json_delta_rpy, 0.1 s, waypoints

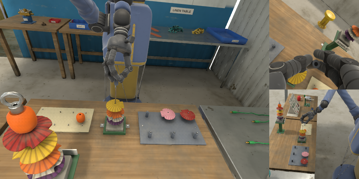R 836 -34 321, 72 -2 -70, 38 -83 41, 4, tips 0 -15 176, 15 8 176, -15 15 178. Base. Camera 1361 -14 655, -80 8 -60, 4 100 9

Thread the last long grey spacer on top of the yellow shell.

{"arm": {"position": {"x": -1.2, "y": -0.6, "z": -1.2}, "rotation": {"roll": -0.2, "pitch": 1.0, "yaw": 0.0}, "grip": 0.00, "thumb": {"thumb_x": 0.0, "thumb_y": 4.7, "thumb_z": -1.6}, "index": {"index_x": 0.0, "index_y": 0.4, "index_z": 0.3}, "middle": {"middle_x": 0.0, "middle_y": -8.8, "middle_z": -3.0}}, "base": {"forward": -0.3, "left": 0.4, "turn_left": 0.0}}
